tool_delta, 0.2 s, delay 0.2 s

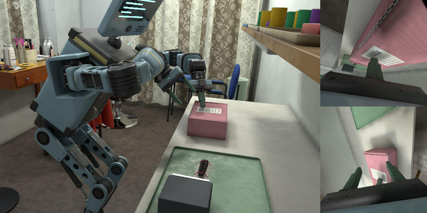R 123 309 1111, 70 69 -16, -68 72 14, 70. L 216 379 1224, 12 76 -64, 99 -1 17, 0. Base. Camera 484, 1 31 95, 100 -4 0

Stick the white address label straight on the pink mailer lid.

R508498497497501501500 L512495510500500500500 B500500500
